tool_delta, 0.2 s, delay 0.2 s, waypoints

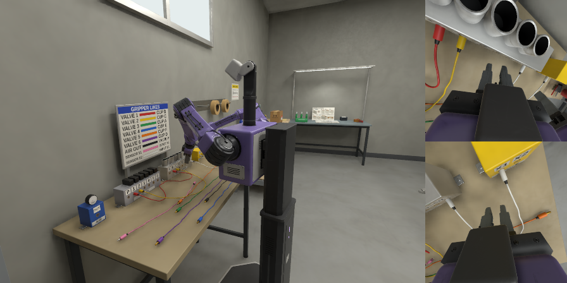R -63 439 1554, -20 97 16, 63 0 78, 19. L -184 438 1375, -21 91 37, 16 -34 93, 20. Base. Camera 521, 0 22 98, 100 2 0

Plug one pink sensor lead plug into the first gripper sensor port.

R440459483493497528500 L533394469514506480500 B500500500
